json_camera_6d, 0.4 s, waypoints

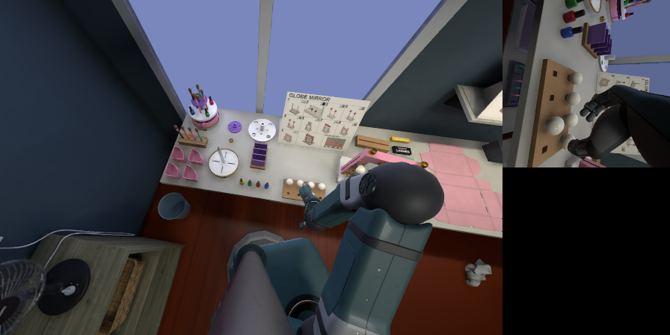R 294 131 813, 60 11 79, -44 -78 45, 44, tips 16 17 124, 24 76 125, 7 76 125. Base. Head 80 67. Camera 913, 0 -39 -92
{"arm": {"position": [0.294, 0.131, 0.813], "rotation": [-0.664, 0.620, 0.419, -0.443, -0.777, 0.447], "gripper": 0.044, "thumb": [0.016, 0.017, 0.124], "index": [0.024, 0.076, 0.125], "middle": [0.007, 0.076, 0.125]}, "base": [0.000, 0.000, 0.000], "head": [1.398, 1.169]}

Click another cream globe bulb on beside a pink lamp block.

{"arm": {"position": [0.292, 0.141, 0.842], "rotation": [-0.545, 0.728, 0.417, -0.532, -0.684, 0.500], "gripper": 0.044, "thumb": [0.016, 0.017, 0.124], "index": [0.024, 0.076, 0.126], "middle": [0.007, 0.076, 0.125]}, "base": [0.000, 0.000, 0.000], "head": [1.397, 1.169]}
